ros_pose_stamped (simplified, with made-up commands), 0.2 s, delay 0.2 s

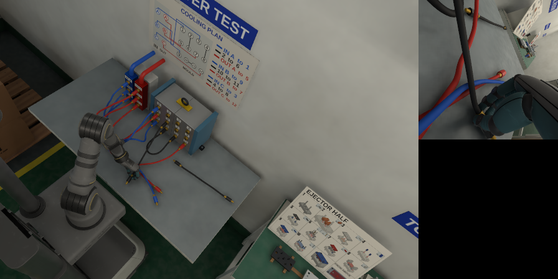R 325 24 17, -22 -11 -97, 30 -95 4, 7, tips 15 29 105, 19 47 105, 3 49 105. Base. Camera -75 -430 1392, 50 19 -84, 61 -77 19
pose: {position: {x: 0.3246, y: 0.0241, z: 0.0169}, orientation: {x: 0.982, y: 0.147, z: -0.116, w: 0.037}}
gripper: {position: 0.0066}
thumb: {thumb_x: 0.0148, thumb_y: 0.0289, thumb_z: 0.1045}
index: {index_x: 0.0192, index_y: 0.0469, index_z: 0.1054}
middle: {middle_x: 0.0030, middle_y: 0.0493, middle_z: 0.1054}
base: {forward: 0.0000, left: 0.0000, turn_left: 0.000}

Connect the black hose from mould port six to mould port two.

pose: {position: {x: 0.3245, y: 0.0238, z: 0.0176}, orientation: {x: 0.982, y: 0.147, z: -0.116, w: 0.037}}
gripper: {position: 0.0000}
thumb: {thumb_x: 0.0147, thumb_y: 0.0510, thumb_z: 0.0954}
index: {index_x: 0.0169, index_y: 0.0330, index_z: 0.0993}
middle: {middle_x: 0.0035, middle_y: 0.0416, middle_z: 0.1023}
base: {forward: -0.0001, left: 0.0000, turn_left: 0.000}
